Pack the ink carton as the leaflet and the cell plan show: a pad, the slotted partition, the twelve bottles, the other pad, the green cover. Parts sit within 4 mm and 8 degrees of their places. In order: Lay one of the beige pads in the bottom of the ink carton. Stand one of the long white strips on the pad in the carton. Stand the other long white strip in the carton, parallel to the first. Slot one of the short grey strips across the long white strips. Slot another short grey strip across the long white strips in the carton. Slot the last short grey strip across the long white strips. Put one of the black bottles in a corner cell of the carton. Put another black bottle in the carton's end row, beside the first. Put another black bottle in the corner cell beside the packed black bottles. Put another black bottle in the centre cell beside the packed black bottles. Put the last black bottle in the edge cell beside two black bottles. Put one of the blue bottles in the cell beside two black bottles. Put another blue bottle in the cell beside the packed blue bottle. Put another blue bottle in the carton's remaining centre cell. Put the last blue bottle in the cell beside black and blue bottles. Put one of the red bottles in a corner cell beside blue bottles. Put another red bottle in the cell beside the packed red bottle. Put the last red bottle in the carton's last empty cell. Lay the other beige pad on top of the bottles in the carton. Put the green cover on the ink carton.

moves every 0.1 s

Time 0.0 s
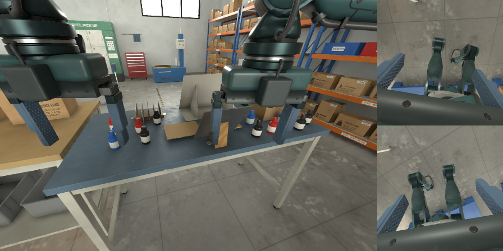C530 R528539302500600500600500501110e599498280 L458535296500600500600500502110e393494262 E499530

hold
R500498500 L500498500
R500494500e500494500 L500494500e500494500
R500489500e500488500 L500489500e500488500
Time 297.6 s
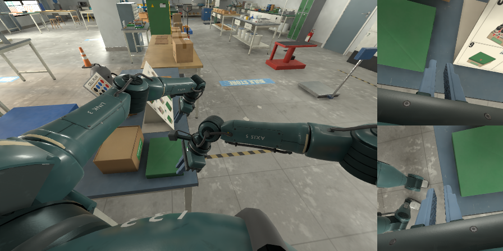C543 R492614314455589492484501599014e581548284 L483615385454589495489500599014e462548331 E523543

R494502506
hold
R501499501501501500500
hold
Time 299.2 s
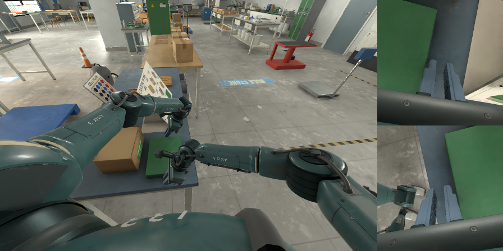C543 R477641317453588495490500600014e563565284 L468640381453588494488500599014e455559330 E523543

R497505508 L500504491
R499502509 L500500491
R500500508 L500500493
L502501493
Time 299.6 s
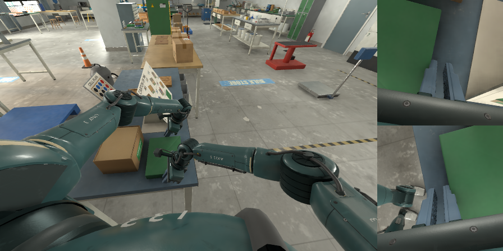C543 R476642319453588494489501599012e560566284 L468640380453588496488498599012e451559331 E523543

hold
hold
R501491508 L502493494
R501483507 L503485494
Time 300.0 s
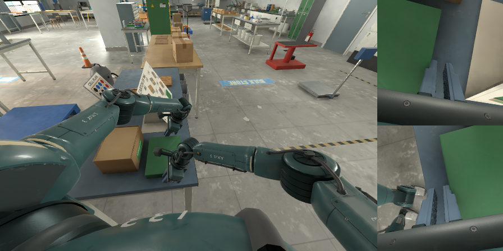C543 R476639319454588494489501599012e560566284 L468638380453588496488498599012e450558331 E523543

R504477506 L505480492
R508477503 L508481489
R516481501501497500500 L507483486498495500500
R525485499501492501500 L507487482498491500500
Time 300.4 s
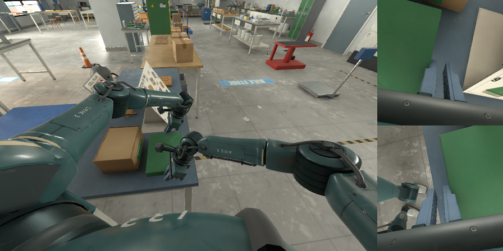C543 R480632316454588492485502599012e565560285 L470630377453588494484498599012e447552332 E523543

R536484495502488501500 L511487475498487499500
R544480491502486501500 L517484469497485499500
R550478488502485501500 L521481463497483499500
R553476487502483501500 L523479459498481500500
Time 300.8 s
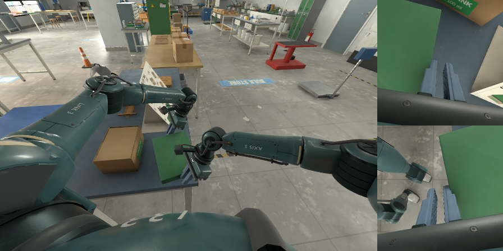C543 R499625309457588482463501593012e582556282 L476622366456588484462498593012e445549332 E523543

R554475488501482501500 L524479457498481499500
R553476489501482501500 L525478456497481499500
R552475490502483501500 L526478455497481499500
R551475490502483501500 L528478453497481499500
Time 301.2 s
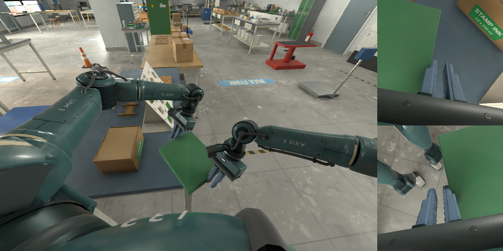C543 R523615302463588471440501580012e599550274 L484614350462588473438497579012e441546332 E523543

R549475490501482501500 L529477452497481499500e498493500
R547476491501482501500 L530477452497482498500e501491501
R546476492502482501500 L531477452497482498500
R544476492502483501500 L532478451498481498500
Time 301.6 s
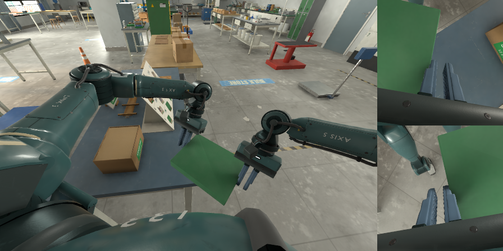C543 R545606296473588462420501560011e610544266 L495604332471588464419497559012e440542332 E523543

R540476494501484501500 L532478454498482498500
R534479495501485501500 L530480458498485498500
R524484497501489501500 L525485467498488498500
R514489498501493502500 L519489476498492498500
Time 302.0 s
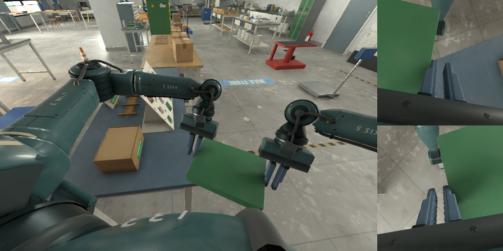C543 R560599293481588457410502543012e616540259 L503597318478589459409497541012e441540332 E523543

R504493500501496502500 L513494485498496498500
hold
hold
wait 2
B500501502
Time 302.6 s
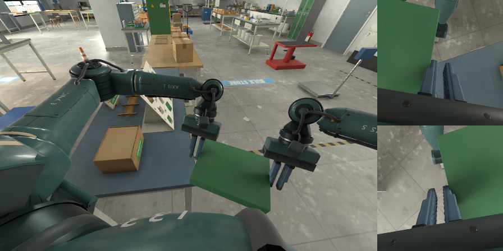C543 R561598292482588456409502541012e617539258 L505597316479588458408497540012e442540332 E523543

B499502505
B499503508
B499504511
B499505513
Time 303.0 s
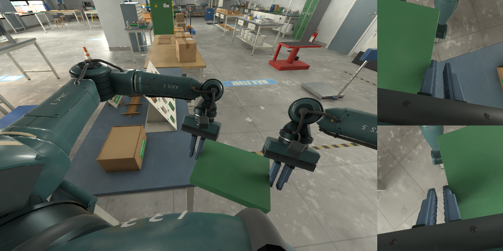C543 R561598292482588456409502541012e617539258 L505597316479588458408497540012e442540333 E523543

B498506514
B498506515
B498506516
B499506517
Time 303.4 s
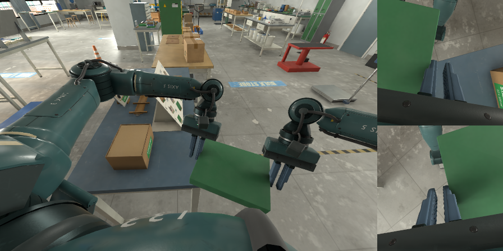C543 R561598292482588456409502541012e617539259 L505597316479588458408497540012e441540332 E523543

B499507517
B498507517
B498506515
B498505514
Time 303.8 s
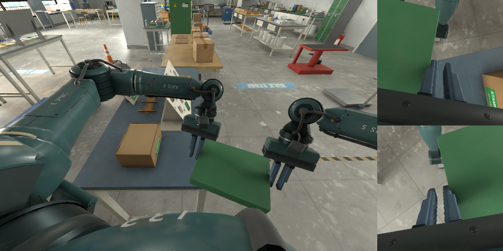C543 R561598292482588456409502541012e617539259 L505597316479588458408497540012e441540332 E523543

B499504512
B499504510
B499503508
L507498497 B499502506
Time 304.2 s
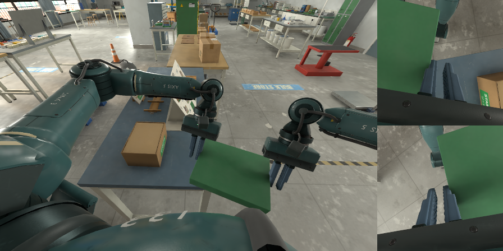C543 R561598292482588456409502541012e617539258 L505597316479588458408497540012e442540332 E523543

hold
B500501501
B500501503
B500502506
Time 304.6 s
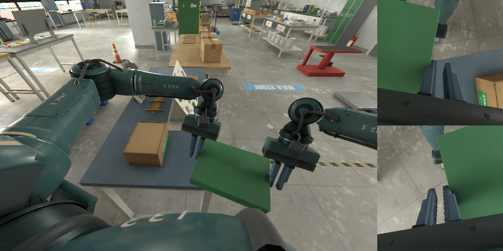C543 R561598292482588456409502541012e617539258 L505596316479588458408497540012e442540332 E523543

B499503508
B499505510
B499505513
B499506515
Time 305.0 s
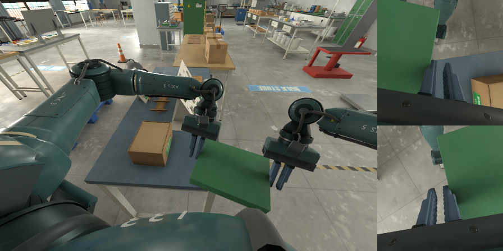C543 R561598292482588456409502541012e617539258 L505596316479588458408497540012e442540332 E523543

B498506516
B498506516
B498506517
B498506517
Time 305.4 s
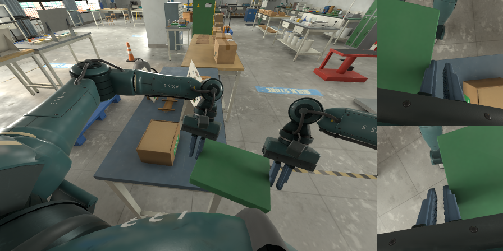C543 R561598292482588456409502541012e617539258 L505596316479588458408497540012e442540333 E523543

B498506516
B499506515
B499506514
B499505512
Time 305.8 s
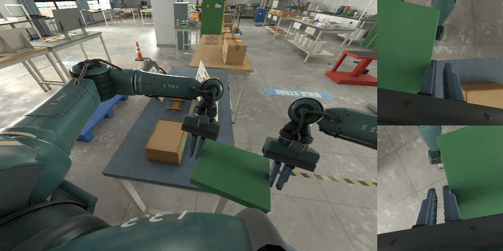C543 R561598292482588456409502541012e617539258 L505596316479588458408497540012e442540332 E523543

B499504510
B499503507
B499502504
B500500502
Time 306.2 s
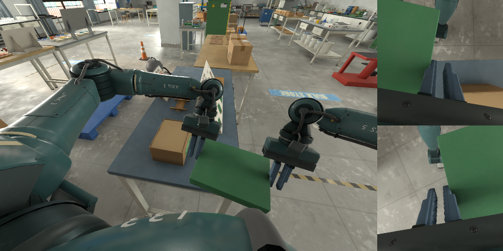C543 R561598292482588456409502541012e617539258 L505596316479588458408497540012e442540332 E523543

B500500502
B500501504
B499503506
B499504509
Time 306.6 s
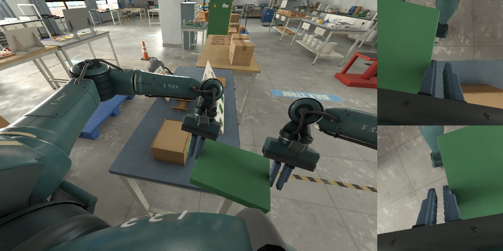C543 R561598292482588456409502541012e617539258 L505596316479588458408497540012e441540332 E523543

B499504511
B499505513
B498506515
B498506516
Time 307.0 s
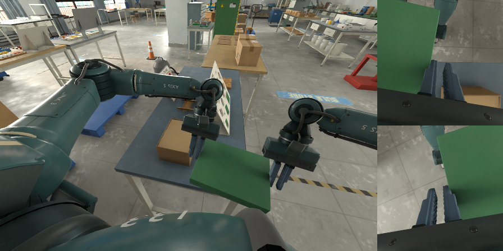C543 R561598292482588456409502541012e617539258 L505596316479588458408497540012e442540332 E523543

B498506517
B498507517
B498507517
B499506516
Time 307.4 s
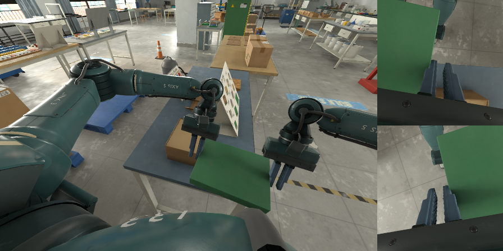C543 R561598292482588456409502541012e617539258 L505596316479588458408497540012e442540332 E523543

B499505515
B499505513
B498504511
B499504509
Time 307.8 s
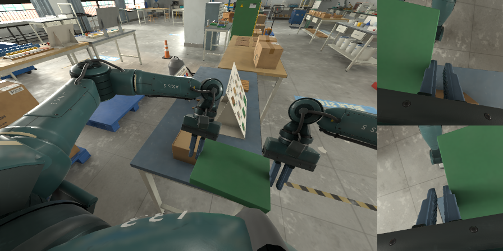C543 R561598292482588456409502541012e617539258 L505596316479588458408497540012e442540332 E523543

B499503506
B500501504
hold
B500501503
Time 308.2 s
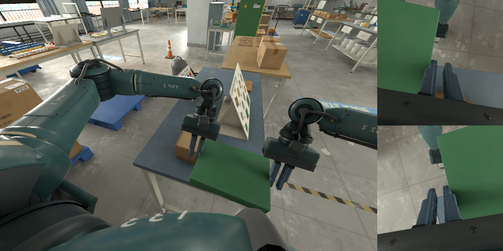C543 R561598292482588456409502541012e617539258 L505596316479588458408497540012e442540332 E523543

B499503507
B499505512
B498506514
B498506515
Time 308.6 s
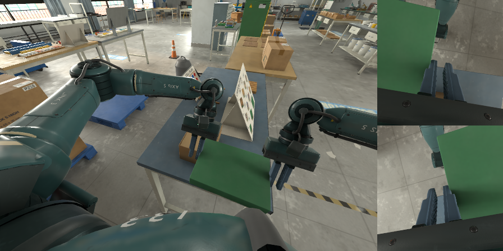C543 R561598292482588456409502541012e617539258 L505596316479588458408497540012e442540332 E523543

B498506514
B499505513
B499503509
B500501505
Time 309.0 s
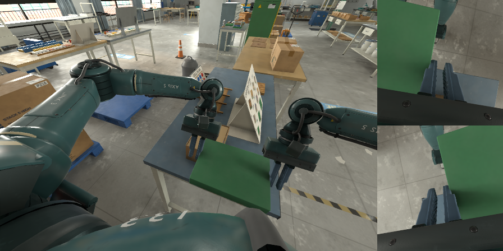C543 R561598292482588456409502541012e618539258 L505596316479588458408497540012e442540332 E523543

hold
B501501502
B502502505
B503503509
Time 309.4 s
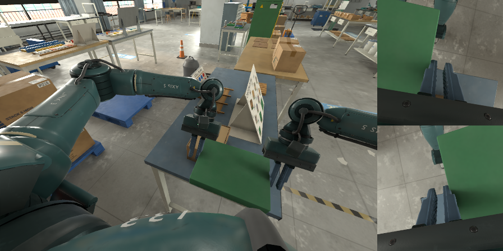C543 R561598292482588456409502541012e617539258 L505596316479588458408497540012e442540333 E523543

B503504511
B504505512
B504505514
B505505516
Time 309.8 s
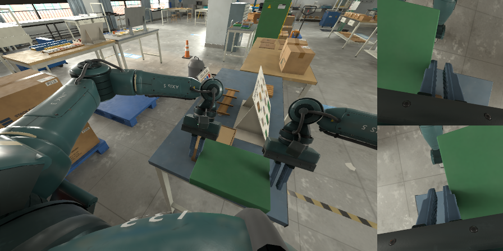C543 R561598292482588456409502541012e617539258 L505596316479588458408497540012e442540332 E523543

B505506517
B505506517
B505506517
B505506516
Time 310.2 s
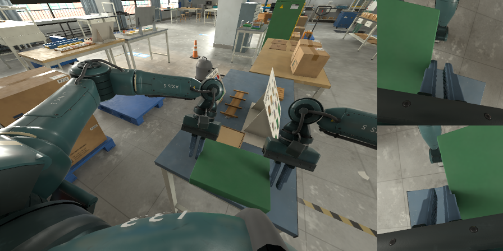C543 R561598292482588456409502541012e617539259 L505596316479588458408497540012e441540332 E523543

B505505515
B505505514
B504504512
B503504510
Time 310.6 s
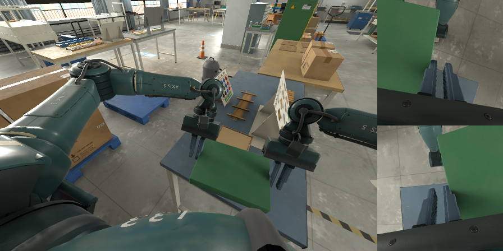C543 R561598292482588456409502541012e617539258 L505596316479588458408497540012e442540332 E523543

B502503508
B501502505
hold
B501500501
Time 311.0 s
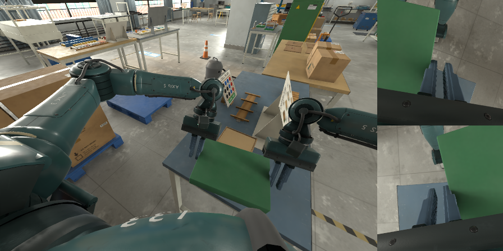C543 R561598292482588456409502541012e617539258 L505596316479588458408497540012e442540332 E523543

B501501503
B502502506
B503503509
B504504511
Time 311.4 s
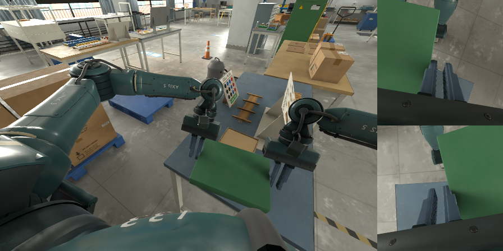C543 R561598292482588456409502541012e617539258 L505596316479588458408497540012e442540333 E523543

B504505513
B504505515
B505505516
B505506517
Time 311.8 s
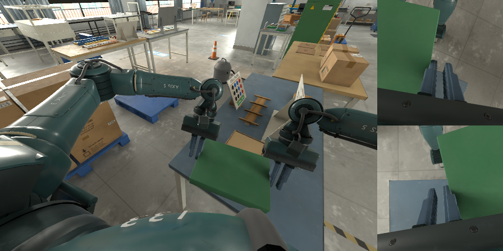C543 R561598292482588456409502541012e617539258 L505596316479588458408497540012e442540333 E523543

B505506517
B505506517
B505505516
B505505515
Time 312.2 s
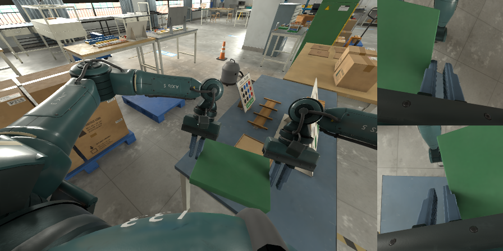C543 R561598292482588456409502541012e617539258 L505596316479588458408497540012e442540332 E523543

B505505513
B504504511
B503503510
B502502507
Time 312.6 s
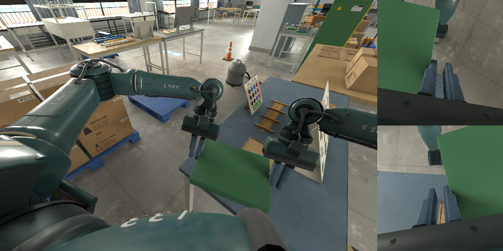C543 R561598292482588456409502541012e617539258 L505596316479588458408497540012e442540332 E523543

B501502504
hold
B501501502
B501501504
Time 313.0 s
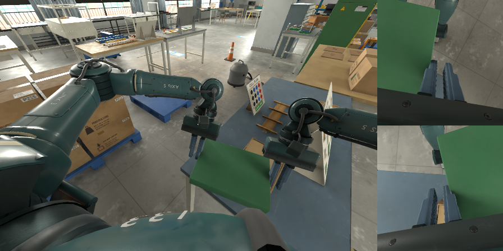C543 R561598292482588456409502541012e617539258 L505596316479588458408497540012e442540332 E523543

B502502507
B503503510
B504504512
B504505514
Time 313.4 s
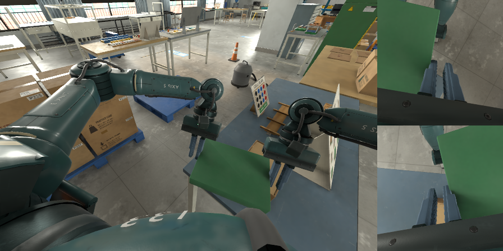C543 R561598292482588456409502541012e617539258 L505596316479588458408497540012e442540332 E523543

B505506515
B505506516
B505506517
B505506517
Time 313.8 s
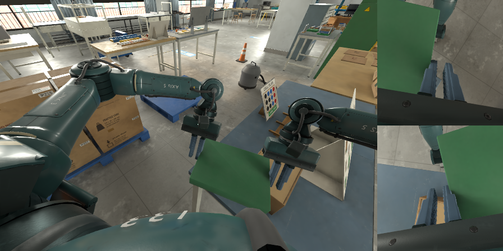C543 R561598292482588456409502541012e617539258 L505596316479588458408497540012e442540332 E523543

B505505516
B505505515
B505505514
B504505513
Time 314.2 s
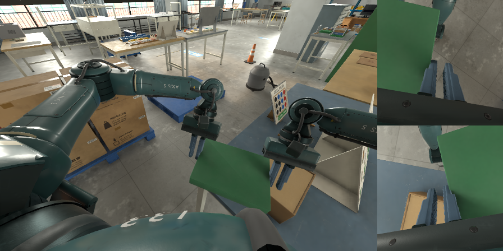C543 R561598292482588456409502541012e617539259 L505596316479588458408497540012e441540333 E523543

B503504510
B502503508
B502501505
hold
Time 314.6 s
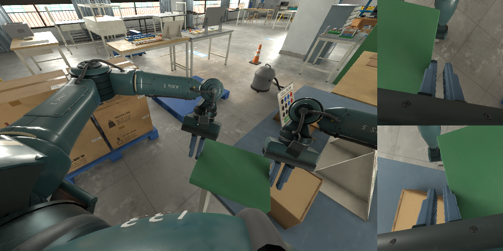C543 R561598292482588456409502541012e617539258 L505596316479588458408497540012e442540332 E523543

B501501502
B501502506
B503504510
B504505513
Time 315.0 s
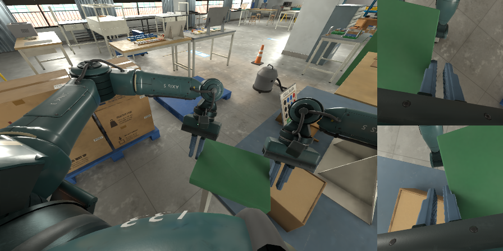C543 R561598292482588456409502541012e617539258 L505596316479588458408497540012e442540333 E523543

B505505514
B505505514
B504504512
B502503509
